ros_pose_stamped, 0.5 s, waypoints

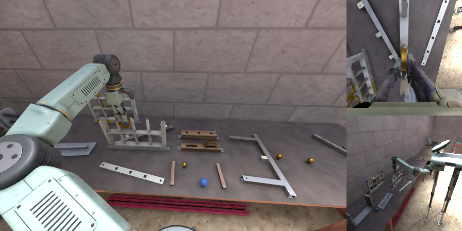R 694 289 224, -1 0 -100, -100 -1 1, 11. Base. Head 4 35. Camera 244 6 558, 82 6 -57, 7 -100 0
pose: {position: {x: 0.6941, y: 0.2885, z: 0.2242}, orientation: {x: 0.710, y: -0.704, z: -0.002, w: 0.004}}
gripper: {position: 0.0109}
base: {forward: 0.0000, left: 0.0000, turn_left: 0.000}
head: {pan: 0.072, tilt: 0.602}

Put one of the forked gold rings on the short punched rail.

pose: {position: {x: 0.6942, y: 0.2884, z: 0.1968}, orientation: {x: 0.711, y: -0.703, z: -0.002, w: 0.004}}
gripper: {position: 0.0260}
base: {forward: 0.0001, left: -0.0002, turn_left: 0.000}
